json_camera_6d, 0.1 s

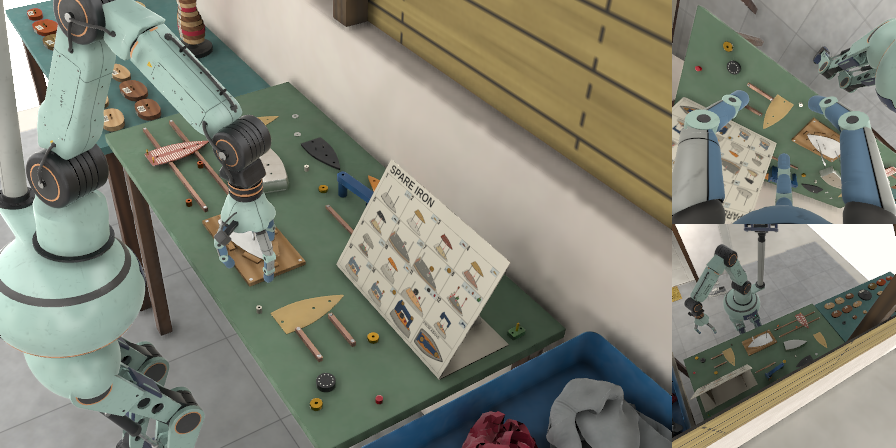R -155 61 1473, 0 78 63, -60 -51 62, 93, tips 0 -54 151, 35 20 151, -60 35 147. Base. Camera 1246, 0 -78 -63
{"arm": {"position": [-0.155, 0.061, 1.473], "rotation": [-0.802, 0.378, -0.462, -0.597, -0.505, 0.623], "gripper": 0.093, "thumb": [0.000, -0.054, 0.151], "index": [0.035, 0.020, 0.151], "middle": [-0.060, 0.035, 0.147]}, "base": [0.000, 0.000, 0.000]}

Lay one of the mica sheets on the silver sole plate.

{"arm": {"position": [-0.155, 0.061, 1.473], "rotation": [-0.802, 0.378, -0.462, -0.597, -0.505, 0.623], "gripper": 0.081, "thumb": [0.000, -0.042, 0.147], "index": [0.027, 0.016, 0.147], "middle": [-0.060, 0.035, 0.147]}, "base": [0.000, 0.000, 0.000]}
